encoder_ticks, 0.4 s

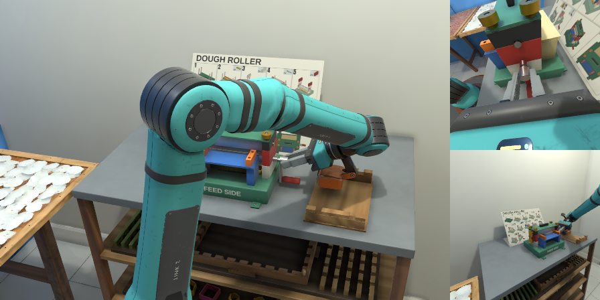R joints 55 9 111 49 103 47, 495 -334 85, 31 84 -45, 94 -34 0, 21. Base. Camera -545 -185 737, 86 1 -50, -2 -100 -5
2673,2147,3310,2600,3214,2578,21,0,0,2048

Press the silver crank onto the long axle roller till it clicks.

2670,2145,3312,2602,3213,2579,10,0,0,2048
